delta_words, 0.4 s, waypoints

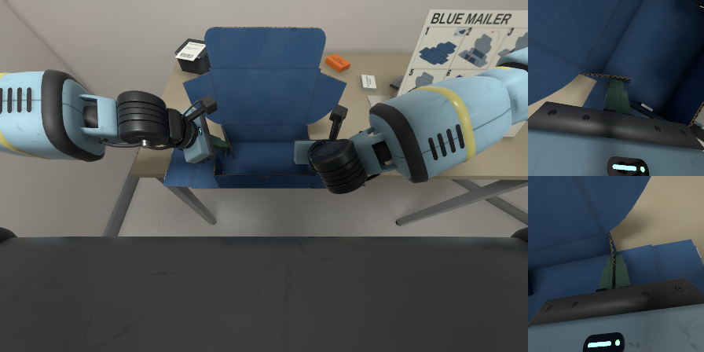R 123 390 311, -1 65 76, 100 0 1, 2. L -112 387 302, 42 82 39, 31 27 -91, 0. Base. Head 0 62. Camera 444, 0 88 47, 100 0 0

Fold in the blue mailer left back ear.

R right 4 down 15 away 4 tipaway 1 cw 1 close 2 L right 29 down 1 away 18 ccw 17 tipleft 1 B500500500 E500500
